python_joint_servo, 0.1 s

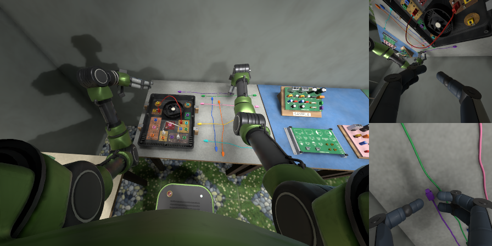R joints 4 50 47 -11 -59 -162, 804 -288 20, 0 0 -100, -95 33 0, 23, tips 0 -20 129, 12 19 131, -12 19 131. L joints 20 24 123 28 -100 -114, 597 224 251, 36 -78 -51, 74 57 -35, 27, tips 0 21 145, 12 -16 146, -12 -31 147. Torso joints 512. Base. Camera 103 5 702, 52 3 -85, 6 -100 0
right.servo_j([0.070, 0.868, 0.829, -0.192, -1.022, -2.835])
right.gripper.move(0.023)
right.move_thumb(0.000, -0.020, 0.129)
right.move_index(0.012, 0.019, 0.131)
right.move_middle(-0.012, 0.019, 0.131)
left.servo_j([0.344, 0.413, 2.151, 0.495, -1.742, -1.984])
left.gripper.move(0.027)
left.move_thumb(0.000, 0.021, 0.145)
left.move_index(0.012, -0.016, 0.146)
left.move_middle(-0.012, -0.031, 0.147)
torso.move(0.512)
base.move(0.000, 0.000, 0.000)

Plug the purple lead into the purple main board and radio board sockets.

right.servo_j([0.066, 0.867, 0.767, -0.221, -0.962, -2.801])
right.move_thumb(0.000, -0.020, 0.130)
right.move_index(0.012, 0.020, 0.131)
right.move_middle(-0.012, 0.020, 0.131)
left.move_middle(-0.012, -0.030, 0.147)
